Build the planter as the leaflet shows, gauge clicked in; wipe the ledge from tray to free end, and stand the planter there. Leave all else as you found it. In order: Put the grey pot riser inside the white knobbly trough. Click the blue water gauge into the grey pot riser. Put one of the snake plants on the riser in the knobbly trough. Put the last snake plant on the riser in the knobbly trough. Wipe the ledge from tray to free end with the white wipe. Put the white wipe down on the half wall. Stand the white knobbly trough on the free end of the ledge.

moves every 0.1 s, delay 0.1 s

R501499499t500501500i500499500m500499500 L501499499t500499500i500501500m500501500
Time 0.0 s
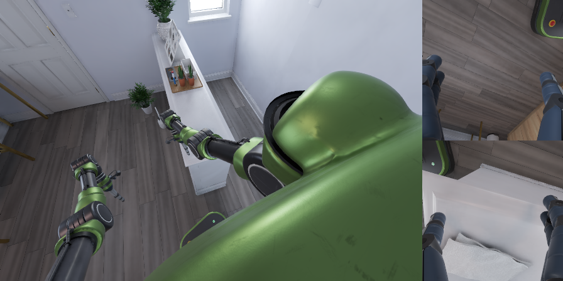C558 R454717375500600500436500577126t500425646i512574647m488574647e494630326 L369717304500600500564500423126t500575645i512426647m488426647e410631255 E460558

R498498501503498502500t500509500i500491500m500491500 L499499500503502501500t500491500i500509500m500509500
R493496505506495505500t500512500i500488500m500488500 L494499502508506503500t500488500i500512500m500512500
R488494508510491508500t500511500i500489500m500489500 L490500504512510504500t500489500i500511500m500511500
R485492511513489510500t500510499i500490499m500490499 L487500506516512506500t500489500i500511500m500511500
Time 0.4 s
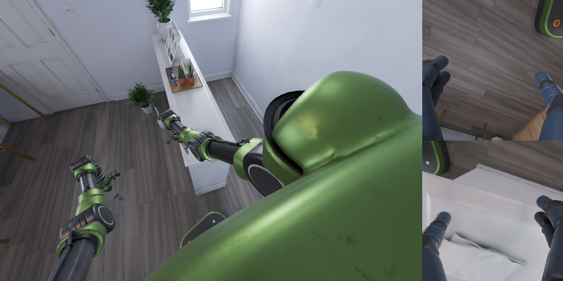C558 R452716376497600504433495574112t500435646i512564647m488564647e495632324 L367717305498600505561505421113t500566646i512436647m488436647e411632253 E460558

R483491513515488511500t500511500i500489500m500489500 L486500506517514506500t500489500i500511500m500511500
R482491513516487511500t500511500i500489500m500489500 L486499505518515506500t500489500i500511500m500511500
R484490511515486510500t500512500i500488500m500488500 L488498502516516506500t500489500i500511500m500511500
R487488507515485509500t500511500i500489500m500489500 L492496497515517506500t500489500i500511500m500511500
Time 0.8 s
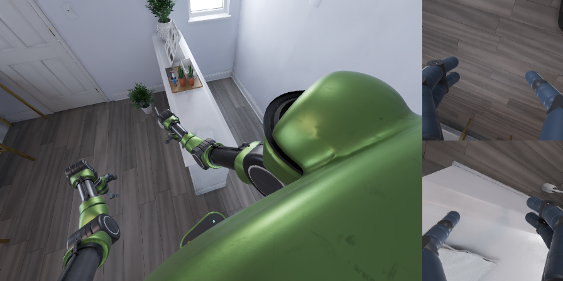C558 R444713382480596521424471558084t500449646i512550647m488550647e499639317 L362717308495596529543528414084t500551646i512450647m488450647e415640245 E460558

R493485501514484507500t500511500i500489500m500489500 L496493491513519505500t500489500i500511500m500511500
R498481493513483505500t500511500i500488500m500488500 L500490485512520504500t500489500i500511500m500511500
R503478487513481503500t500512500i500488500m500488500 L502487482510521505500t500489500i500512500m500512500
R506477484513481502500t500512500i500488500m500488500 L503486480509521506500t500488500i500512500m500512500
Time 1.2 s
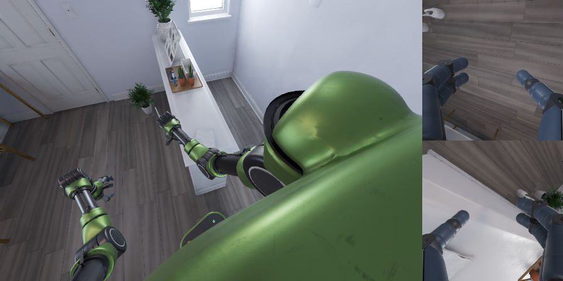C558 R442707382468590531417458536057t500462646i512536647m488536647e506646308 L361714305498590543520543412058t500538646i512463647m488463647e420646236 E460558

R510477481512481500500t500512500i500488500m500488500 L503485481508521508500t500488500i500512500m500512500
R513477479512481499500t500513500i500488500m500488500 L502485481508520509500t500496499i500503499m500503499
R515477478512481498500t500513500i500487500m500487500 L502484481507520510500t500488497i500510498m500510498
R517478477512481497500t500504499i500497499m500497499 L502482480506520511500t500497499i500502499m500502499
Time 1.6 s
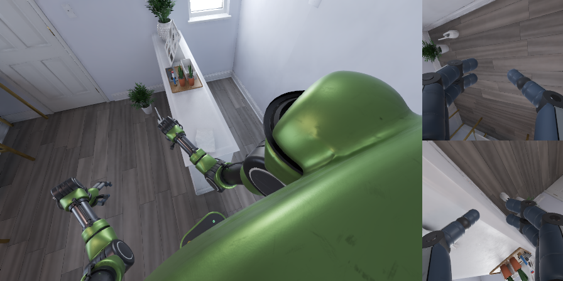C558 R446699375461585536411455509028t500478646i512522647m488522647e514652297 L361709299502585552493552415038t500528645i512473646m488473646e426651227 E460558

R519478476512481496500t500511496i500491497m500491497 L503481478505520511500t500489497i500509498m500509498
R521478476513481496500t500503499i500498499m500498499 L504480477504520512500t500501501i500501501m500501501
R523479476513482495500t500511497i500491498m500491498 L506480475503520512500t500495499i500504500m500504500
R525481476512482493500t500515494i500487496m500487496 L506479474502519513500t500504502i500498501m500498501
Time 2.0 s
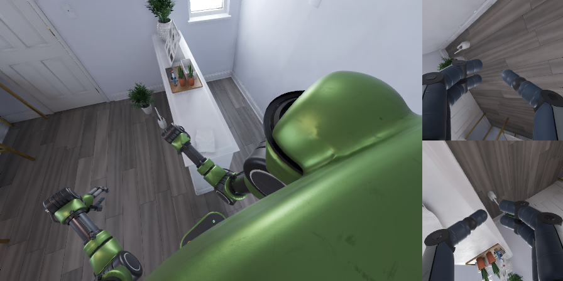C558 R451692368457582538410459485015t500484644i512517645m488517645e522655289 L362703292503583556469554422027t500522644i512478646m488478646e432654221 E460558

R527483475511482492500t500499501i500501501m500501501 L507478472501519514500
R529485475510482490500t500504499i500497499m500497499 L507477471500519514500
R532489474510483489500t500490505i500506503m500506503 L508476470499519515500
R534492474509484487500t500494503 L508475469497518515500
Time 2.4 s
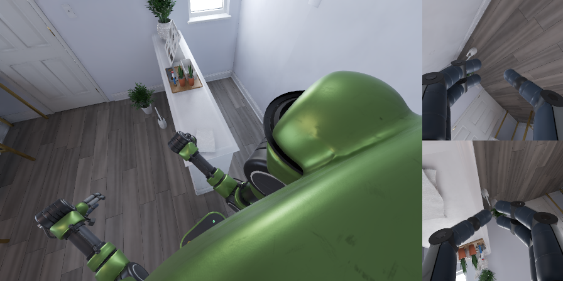C558 R462686358457581539413475458004t500490643i512512644m488512644e536658276 L364694281503583556440546435031t500524645i512477646m488477646e442657212 E460558

R535496475507484486500 L509474467496517515500
R536499476506485485500 L510473466495517515500
R532502479505487486500 L510472465494516516500
R526502483504490489500 L510471465493516516500
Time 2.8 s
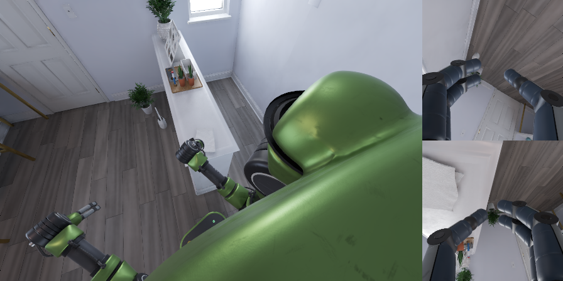C558 R474685350465585539420494441013t500484645i512515646m488515646e547657268 L367685270498586551420529447031t500525645i512477646m488477646e451658206 E460558

R517502489502494493500 L510470465492515516500
R509501494501497496500 L510470464491514516500
L509473468491512514500
L508478474493510512500
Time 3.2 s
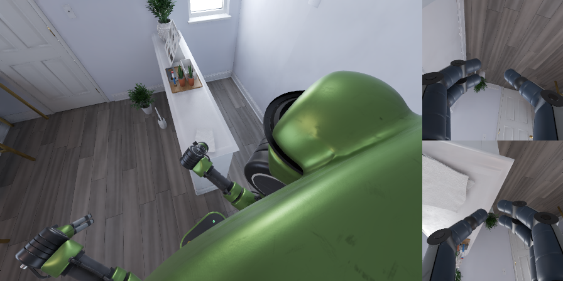C558 R478686348468587538423500436014t500484645i512515646m488515646e551656266 L369676259490589544409510459031t500525645i512477646m488477646e458657202 E460558

L505485483495507508500
L503492491
hold
hold
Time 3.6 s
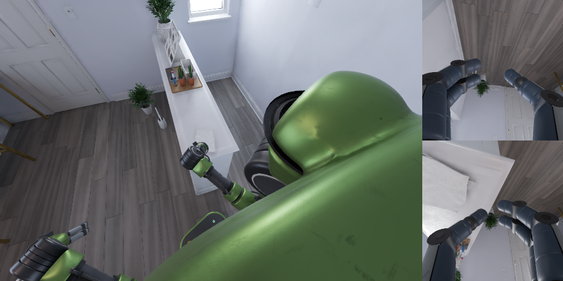C558 R478686347468587538423500436014t500484645i512515646m488515646e551656265 L371671253485591540406500466031t500525645i512477646m488477646e463657199 E460558

L501500499
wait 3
R502499499 L502499499
hold
hold
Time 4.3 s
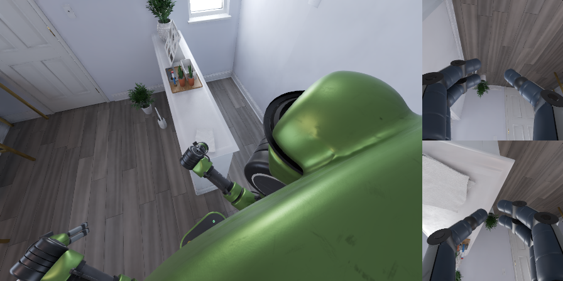C558 R479686347468587538423500436014t500484645i512515646m488515646e551656265 L371671253485591540406500466031t500525645i512477646m488477646e464657198 E460558

R501499499
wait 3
B501502498
B503504496
B505507493
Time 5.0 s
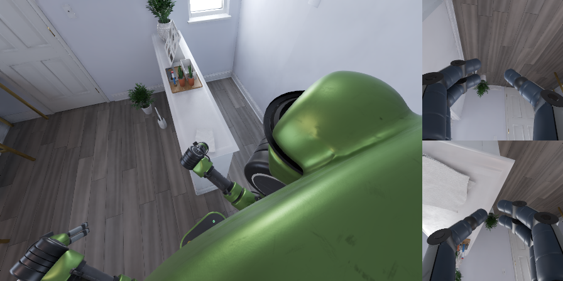C558 R478686347468587538423500436014t500484645i512515646m488515646e551656265 L371671253485591540406500466031t500525645i512477646m488477646e463657198 E460558

L499500499 B507510490
B510513487
B512516485
B513519482
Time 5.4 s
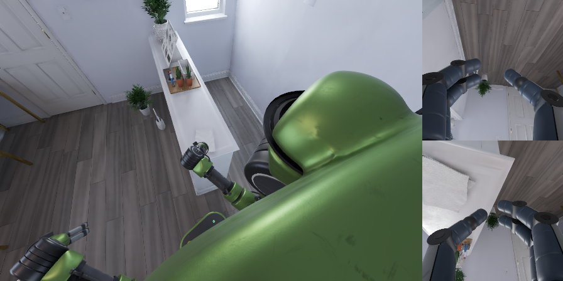C558 R478686347468587538423500436014t500484645i512515646m488515646e550656265 L371670253485591540406500466031t500525645i512477646m488477646e463657198 E460558

B515521479
B518523477
L500500499 B520526474
B521529471
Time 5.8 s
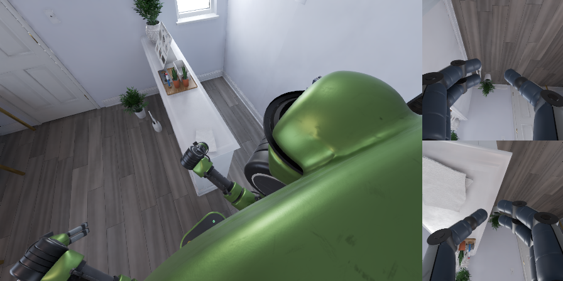C558 R478686347468587538423500436014t500484645i512515646m488515646e549656265 L371670253485591540406500466031t500525645i512477646m488477646e461657199 E460558

B523531469
B525533467
B527536465
B529538462
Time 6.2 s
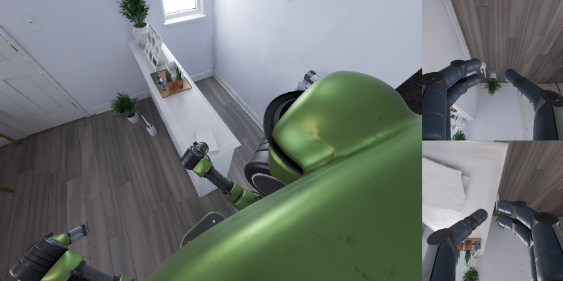C558 R478686347468587538423500436014t500484645i512515646m488515646e551656265 L371671253485591540406500466031t500525645i512477646m488477646e463657199 E460558

B530540460
B532542458
B534544456
B535545454
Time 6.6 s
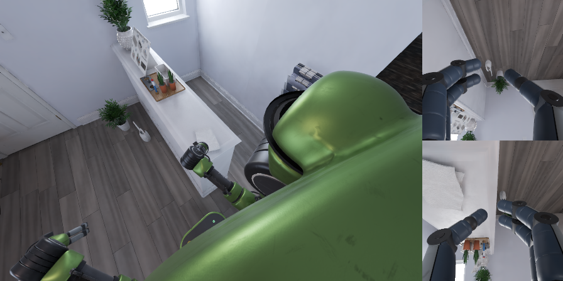C558 R478686347468587538423500436014t500484645i512515646m488515646e548656265 L371671253485591540406500466031t500525645i512477646m488477646e460657199 E460558

B536547452
B538549450
B539550449
B540551448
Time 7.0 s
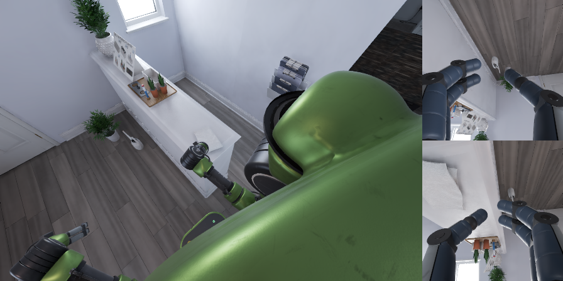C558 R478686347468587538423500436014t500484645i512515646m488515646e548656265 L371671253485591540406500466031t500525645i512477646m488477646e459657199 E460558

B541553447
B543554445
B544555444
B544556443
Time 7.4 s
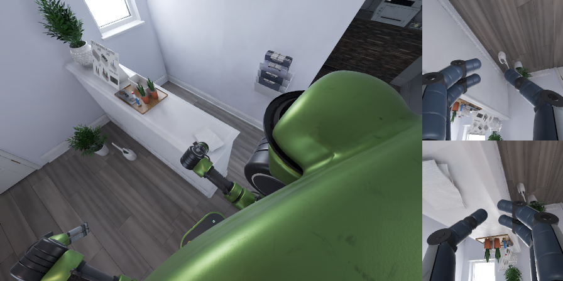C558 R478686348468587538423500436014t500484645i512515646m488515646e548656265 L371671253485591540406500466031t500525645i512477646m488477646e459657200 E460558

B544557442
B545558441
B546558441
B546558441
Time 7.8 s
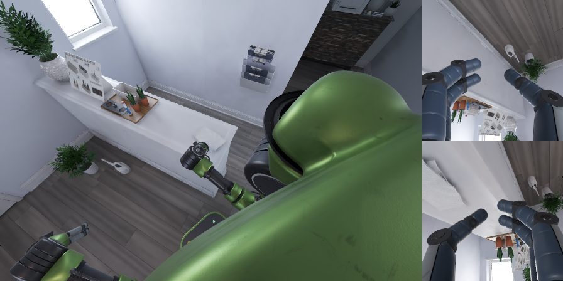C558 R479686348468587538423500436014t500484645i512515646m488515646e548656265 L371671253485591540406500466031t500525645i512477646m488477646e459657200 E460558

B546559440
B547559440
B547559440
B547559440
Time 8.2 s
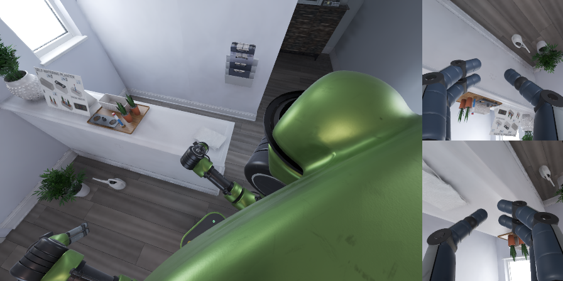C558 R479686348468587538423500436014t500484645i512515646m488515646e548656265 L371671253485591540406500466031t500525645i512477646m488477646e459657200 E460558

B546558440
B546558441
B546558441
B545557442
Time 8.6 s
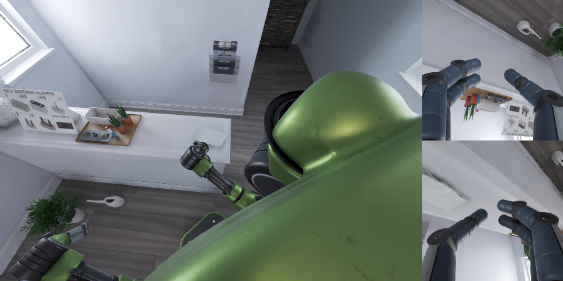C558 R479686348468587538423500436014t500484645i512515646m488515646e548656264 L371671253486591540406500466031t500525645i512477646m488477646e459657200 E460558

B544556442
B544556443
B543555444
B542554446
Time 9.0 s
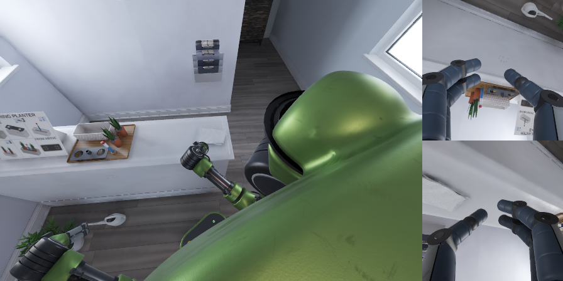C558 R479686348468587538423500436014t500484645i512515646m488515646e551656266 L371671253486591540406500466031t500525645i512477646m488477646e464657199 E460558

B541553447
B540551448
B539550449
B538549451
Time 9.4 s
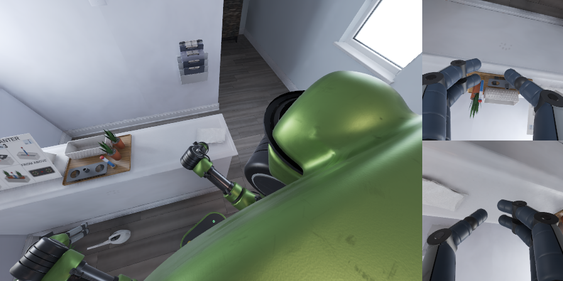C558 R479686348468587538423500436014t500484645i512515646m488515646e549656265 L371671253486591540406500466031t500525645i512477646m488477646e460657199 E460558

B536547453
B534545455
B533543456
B532541458
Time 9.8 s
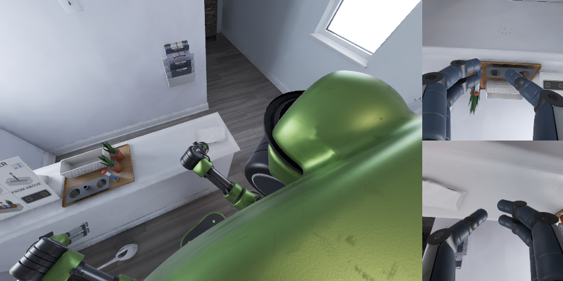C558 R479686347468587538423500436014t500484645i512515646m488515646e549656265 L371671253486591540406500466031t500525645i512477646m488477646e461657199 E460558

B530539461
B528537463
B527535465
B525533467
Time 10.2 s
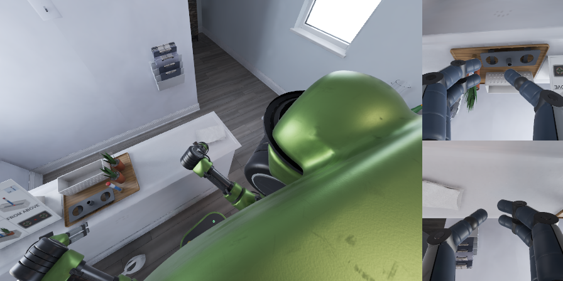C558 R479686347468587538423500436014t500484645i512515646m488515646e550656265 L371671253486591540406500466031t500525645i512477646m488477646e462657199 E460558

B523531469
B521528472
B519525475
B516523477
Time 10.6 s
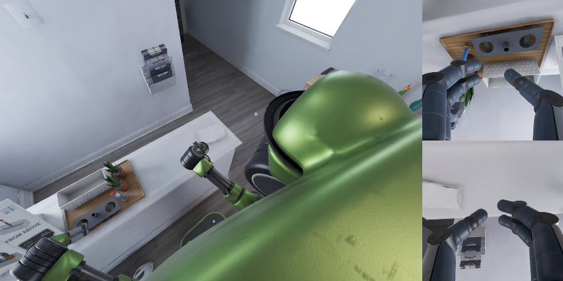C558 R479686347468587538423500436014t500484645i512515646m488515646e550656265 L371671253486591540406500466031t500525645i512477646m488477646e463657199 E460558

B515520480
B513518483
B511515485
B509512487
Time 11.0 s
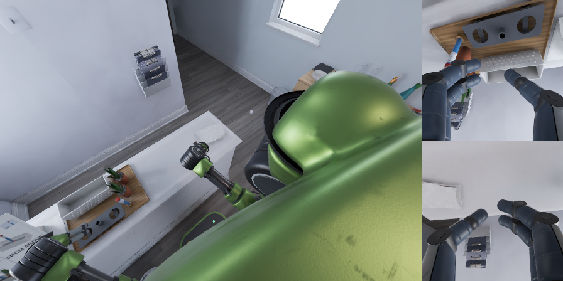C558 R479686347468587538423500436014t500484645i512515646m488515646e551656265 L371671253486591540406500466031t500525645i512477646m488477646e463657198 E460558

B507509491
B504507494
B502504496
hold
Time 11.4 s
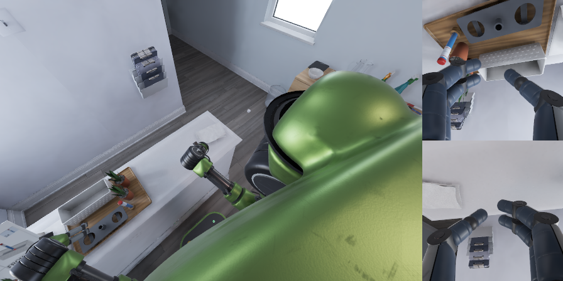C558 R479686347468587538423500436014t500484645i512515646m488515646e552656265 L371671252486591540406500466031t500525645i512477646m488477646e464656198 E460558

hold
hold
hold
hold
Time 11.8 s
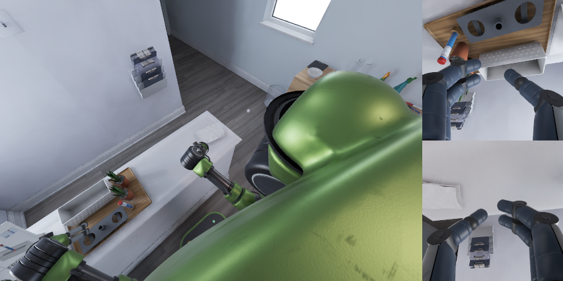C558 R479686347468587538423500436014t500484645i512515646m488515646e551656265 L371671253485591540406500466031t500525645i512477646m488477646e464657198 E460558

hold
hold
hold
hold
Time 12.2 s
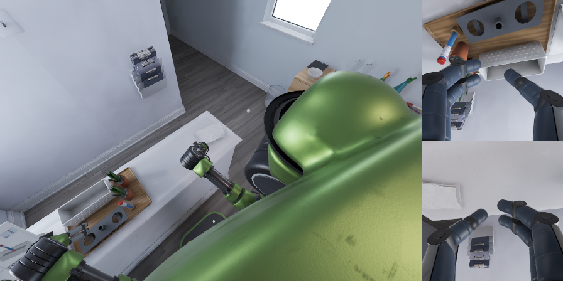C558 R479686347468587538423500436014t500484645i512515646m488515646e551656265 L371671253486591540406500466031t500525645i512477646m488477646e464657198 E460558

E505500
E526499
E557498
E589497
E610496
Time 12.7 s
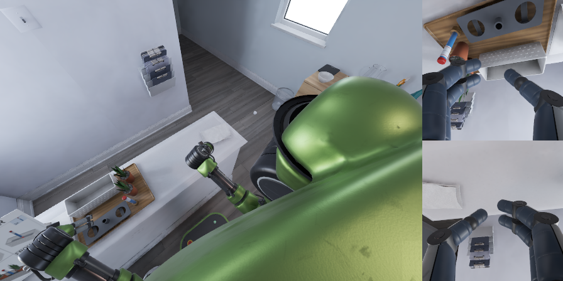C558 R490686349472587541417500444014t500484645i512515646m488515646e554656260 L374671265489591541403500475031t500525645i512477646m488477646e461657202 E466557

E614495
E600496
E569497
hold
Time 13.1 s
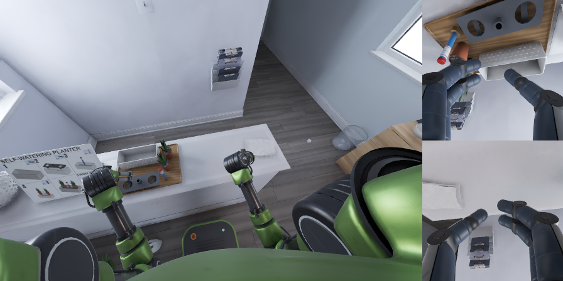C557 R545686341494587549401500488014t500484645i512515646m488515646e561656233 L403671319509591541402500522031t500525645i512477646m488477646e452657223 E493556

hold
hold
hold
hold
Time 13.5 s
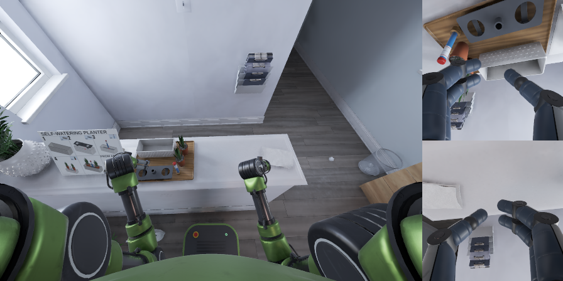C557 R558686335500587550400500500014t500484645i512515646m488515646e561656225 L415671331514591540406500534031t500525645i512477646m488477646e451657230 E500556

hold
L500502500499500500500
L500513502495499502500
L500526506489499504500
L499539509484498505500
L499546512481498506500
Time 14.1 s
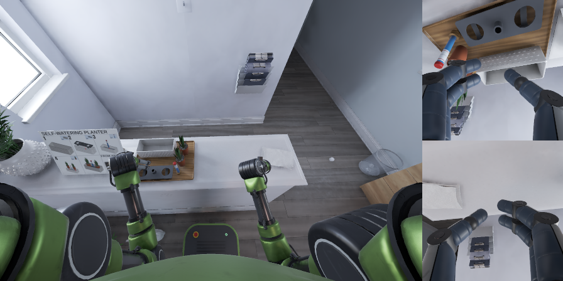C557 R558686335500587550400500500014t500484645i512515646m488515646e561656225 L415677332512594532406500533031t500525645i512477646m488477646e449658234 E500556

L499550512480498507500
L499548512480498507500
L499541509483498506500
L499531507487498505500
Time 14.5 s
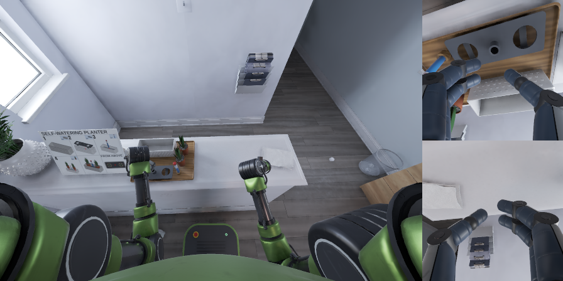C557 R558686334500587550400500500014t500484645i512515646m488515646e561656225 L414693336504599512405500531031t500525645i512477646m488477646e447658242 E500556

L500518503
hold
hold
L500499499500500500500
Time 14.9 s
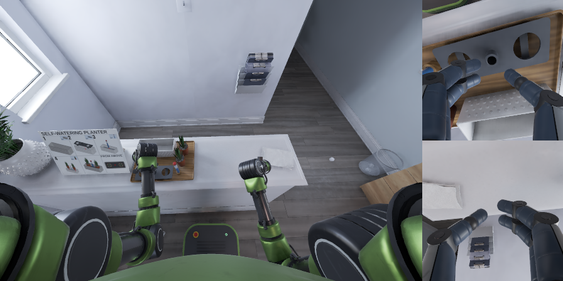C557 R558686334500587550400500500014t500484645i512515646m488515646e561656225 L414701337500600500404500529031t500525645i512477646m488477646e445658247 E500556

hold
L500502499
L500515499
L500529499
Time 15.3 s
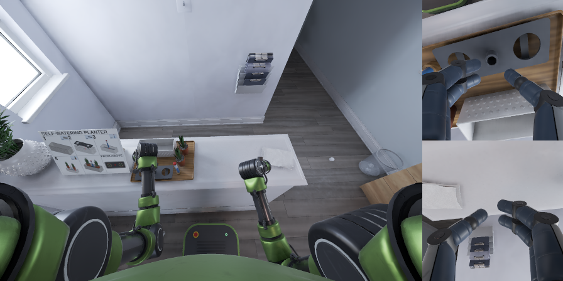C557 R558686334500587550400500500014t500484645i512515646m488515646e561656225 L414702337500600500404500529031t500525645i512477646m488477646e445658248 E500556

L500536499
L500534499500500500500
L500522499
hold
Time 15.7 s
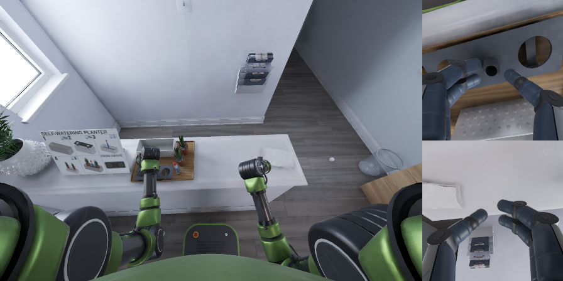C557 R558686334500587550400500500014t500484645i512515646m488515646e561656225 L414712337500600500404500529031t500525645i512477646m488477646e445658247 E500556

L501502499
hold
hold
Lt500496500i500503500m500503500
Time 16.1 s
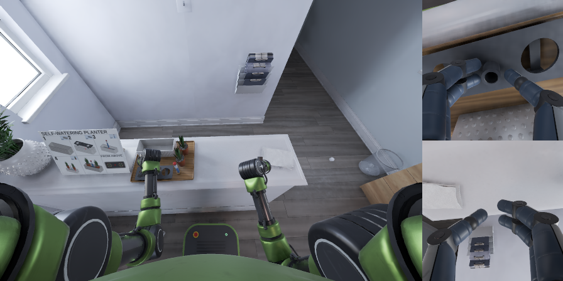C557 R558686334500587550400500500014t500484645i512515646m488515646e561656225 L414715337500600500404500529031t500525645i512477646m488477646e446658247 E500556

Lt500495500i500504500m500504500
Lt500495500
Lt500495500i500504500m500504500
Lt500495500i500504500m500504500
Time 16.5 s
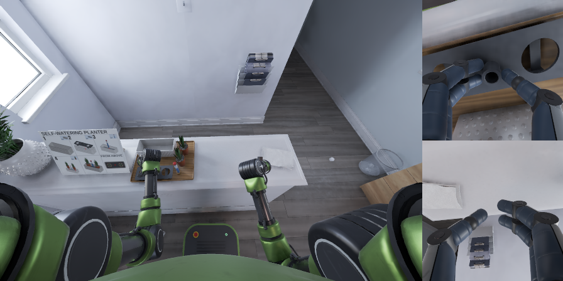C557 R558686334500587550400500500014t500484645i512515646m488515646e561656225 L414715337500600500404500529023t500520645i512480646m488480646e446658247 E500556

Lt500495500i500504500m500504500
Lt500499500i500504500m500504500
Lt500497499i500501500m500501500
Lt500491496i500505498m500505498
Lt500485493i500509496m500509496
L500497499t500485493i500511496m500511496
L500483499t500486494
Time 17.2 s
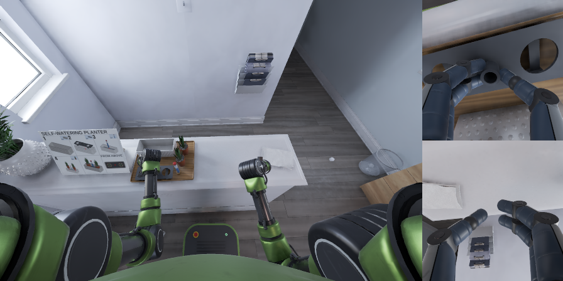C557 R558686334500587550400500500014t500484645i512515646m488515646e561656225 L414715337500600500404500529015t500515645i512483646m488483646e446658247 E500556

L500467501t500487495
L499455509i500511496
L499450521
L498455536
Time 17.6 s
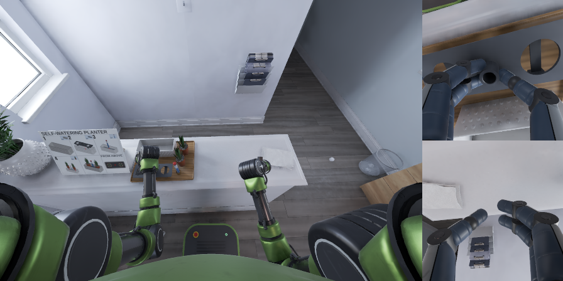C557 R558686334500587550400500500014t500484645i512515646m488515646e561656225 L414706338500600500404500529015t500515644i512483646m488483646e445658248 E500556

L497463547
L497473555499501500500
L496481559
L496489559
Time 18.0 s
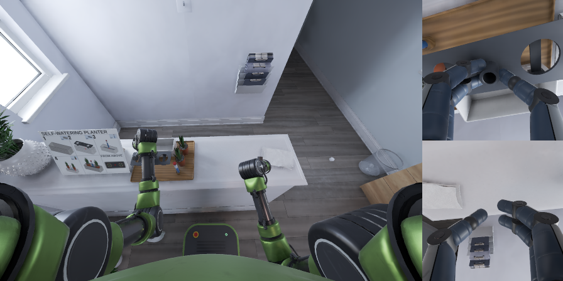C557 R558686334500587550400500500014t500484645i512515646m488515646e561656225 L413692356500600499405500530015t500515644i512483646m488483646e442654271 E500556

L497495557
L498498548
L498499537
L499500521
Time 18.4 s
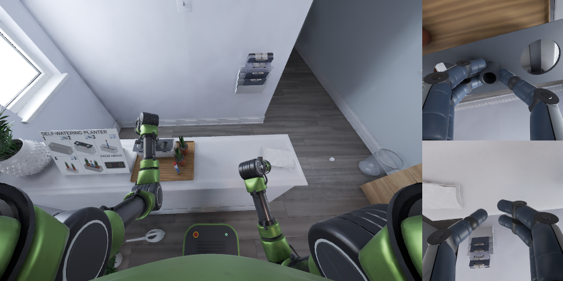C557 R558686334500587550400500500014t500484645i512515646m488515646e561656224 L412690375500600498405500530015t500515644i512483646m488483646e440647287 E500556

hold
hold
L500498499501501500500
hold
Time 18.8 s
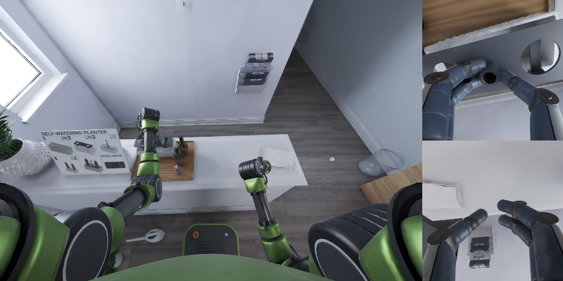C557 R558686334500587550400500500014t500484645i512515646m488515646e561656224 L411691379500600499405500530015t500515644i512483646m488483646e440646289 E500556

hold
L500508499500499497500t500488496i500512496m500512496
L499516499500499495500
L498522499
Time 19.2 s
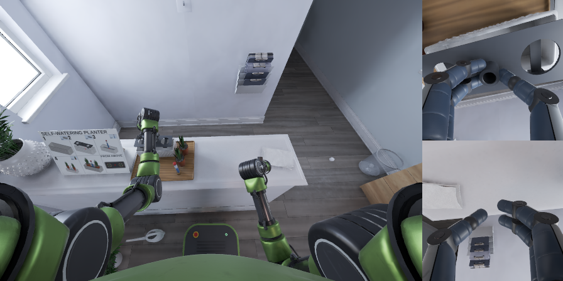C557 R558686334500587550400500500014t500484645i512515646m488515646e561656224 L411691379501600499405501531015t500515644i512483646m488483646e440646289 E500556

L499524499
L500526499
L501528499
L501531499
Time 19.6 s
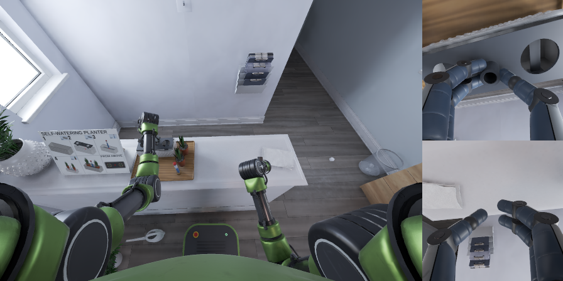C557 R558686334500587550400500500014t500484645i512515646m488515646e561656224 L411700379504600499405505530015t500516645i512483646m488483646e439646289 E500556

L501532499
L500527499
L500520499
L500511499
